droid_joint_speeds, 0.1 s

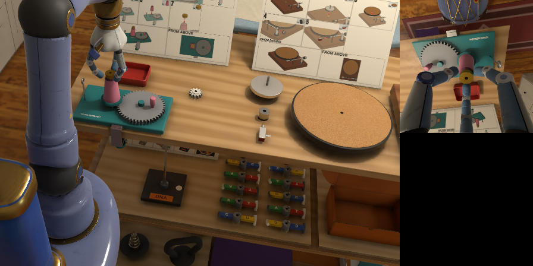R joints -2 7 -5 108 1 67 -56, 418 -13 133, -1 0 -100, 60 80 0, 35, tips 0 -26 147, 22 13 147, -22 13 146. Torso joints 446. Base. Camera -631 -345 966, 72 5 -69, 14 -99 8

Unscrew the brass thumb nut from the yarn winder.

[-0.02, 0.03, -0.05, -0.04, 0.08, 0.03, 1.86, 0.75, 0.000, 0.000, 0.000, 0.000, 0.000, 0.000, 0.000, 0.000, 0.000, 0.000, 0.000, 0.000, 0.00]
